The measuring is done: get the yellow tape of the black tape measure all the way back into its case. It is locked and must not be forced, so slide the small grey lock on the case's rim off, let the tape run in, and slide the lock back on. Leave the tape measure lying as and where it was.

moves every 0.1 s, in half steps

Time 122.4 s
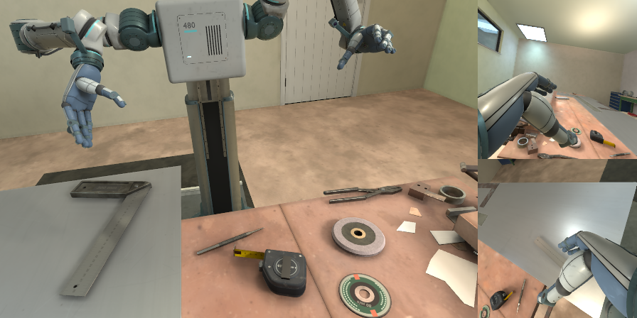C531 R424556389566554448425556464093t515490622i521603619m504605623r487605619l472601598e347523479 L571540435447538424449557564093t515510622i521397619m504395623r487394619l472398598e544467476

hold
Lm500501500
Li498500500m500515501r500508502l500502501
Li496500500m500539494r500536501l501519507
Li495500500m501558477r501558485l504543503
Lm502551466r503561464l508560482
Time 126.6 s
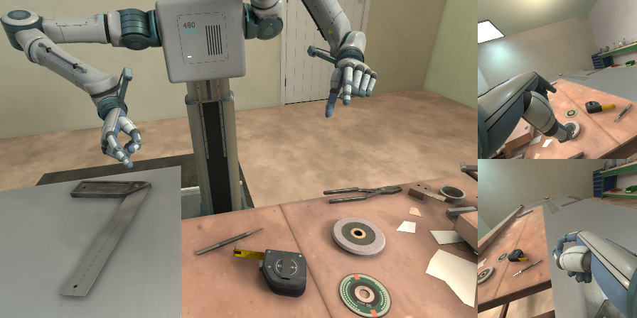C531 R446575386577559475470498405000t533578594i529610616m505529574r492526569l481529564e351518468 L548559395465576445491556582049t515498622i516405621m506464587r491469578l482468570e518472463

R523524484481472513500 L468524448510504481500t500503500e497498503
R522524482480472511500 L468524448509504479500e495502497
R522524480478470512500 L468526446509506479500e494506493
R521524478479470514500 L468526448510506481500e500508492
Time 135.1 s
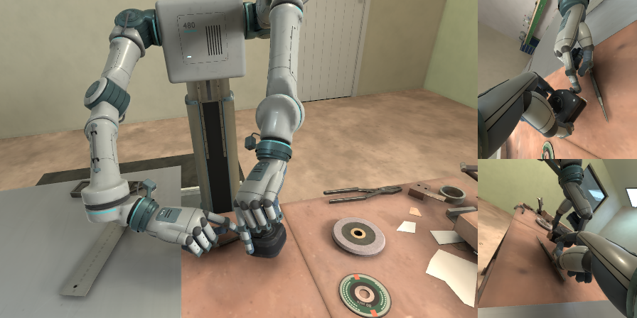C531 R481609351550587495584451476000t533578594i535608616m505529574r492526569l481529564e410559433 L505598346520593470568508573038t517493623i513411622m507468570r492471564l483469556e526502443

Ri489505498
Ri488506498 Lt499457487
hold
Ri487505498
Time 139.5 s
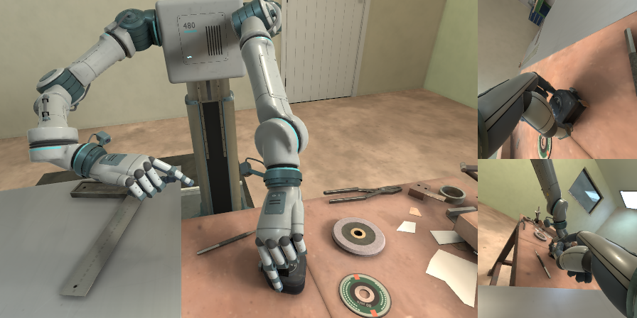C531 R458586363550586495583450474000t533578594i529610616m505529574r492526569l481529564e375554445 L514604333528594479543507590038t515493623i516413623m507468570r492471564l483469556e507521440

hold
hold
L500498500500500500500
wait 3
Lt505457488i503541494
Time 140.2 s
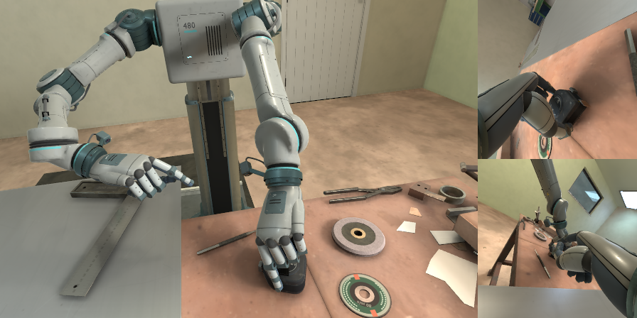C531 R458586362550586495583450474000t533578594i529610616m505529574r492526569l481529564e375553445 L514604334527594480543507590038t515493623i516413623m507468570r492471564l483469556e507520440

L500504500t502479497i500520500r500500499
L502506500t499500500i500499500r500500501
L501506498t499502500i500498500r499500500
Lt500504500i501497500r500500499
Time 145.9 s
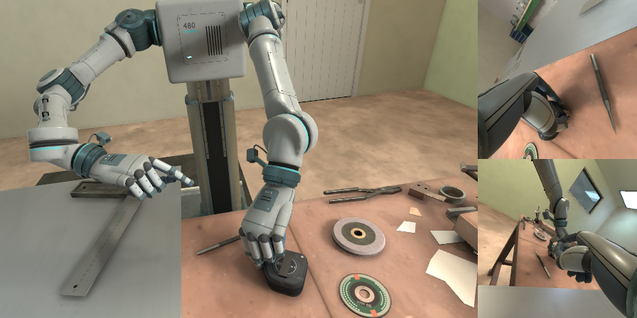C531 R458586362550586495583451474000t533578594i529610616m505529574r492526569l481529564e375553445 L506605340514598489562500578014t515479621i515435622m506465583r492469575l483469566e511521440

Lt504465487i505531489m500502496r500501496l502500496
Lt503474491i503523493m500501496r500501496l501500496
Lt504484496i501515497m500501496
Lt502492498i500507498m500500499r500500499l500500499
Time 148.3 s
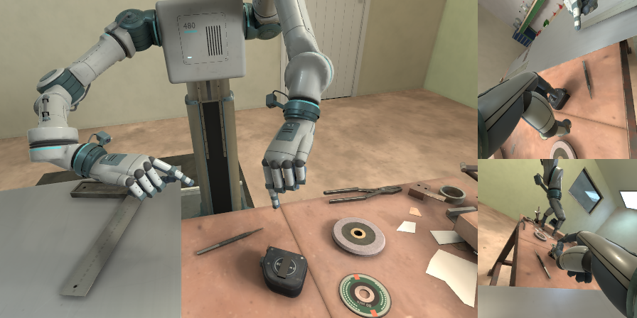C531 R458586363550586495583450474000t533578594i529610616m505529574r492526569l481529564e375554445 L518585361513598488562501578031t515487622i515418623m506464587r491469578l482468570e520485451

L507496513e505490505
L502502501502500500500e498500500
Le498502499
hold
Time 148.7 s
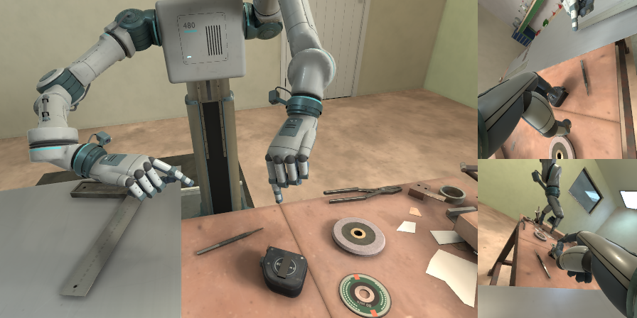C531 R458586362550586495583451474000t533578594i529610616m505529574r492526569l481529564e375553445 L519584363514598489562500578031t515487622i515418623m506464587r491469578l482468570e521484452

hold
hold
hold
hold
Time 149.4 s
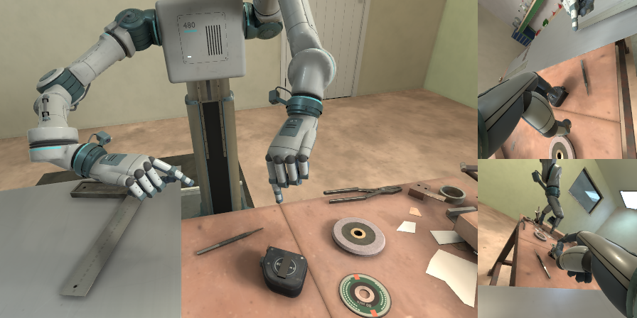C531 R458586363550586495583451474000t533578594i529610616m505529574r492526569l481529564e375553445 L519584363514598489562500578031t515487622i515418623m506464587r491469578l482468570e521484452

done
